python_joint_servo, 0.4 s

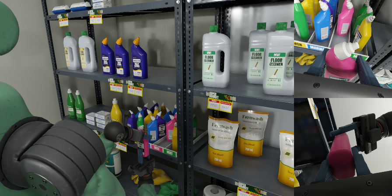R joints 17 12 -33 82 19 90 45, 703 -102 65, 0 0 100, -97 26 0, 36. L joints 17 -4 -35 122 -15 -77 18, 716 -105 131, 87 -23 -44, -26 -97 0, 56. Torso joints 694. Base. Camera -236 -583 642, 86 41 -29, 41 -91 -6
right.servo_j([0.301, 0.213, -0.571, 1.433, 0.331, 1.568, 0.792])
right.gripper.move(0.036)
left.servo_j([0.289, -0.071, -0.615, 2.129, -0.269, -1.350, 0.315])
left.gripper.move(0.056)
torso.move(0.694)
base.move(0.000, 0.000, 0.000)

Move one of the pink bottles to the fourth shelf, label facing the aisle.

right.servo_j([0.302, 0.213, -0.571, 1.436, 0.331, 1.565, 0.790])
right.gripper.move(0.055)
left.servo_j([0.288, -0.069, -0.617, 2.127, -0.274, -1.342, 0.316])
left.gripper.move(0.045)
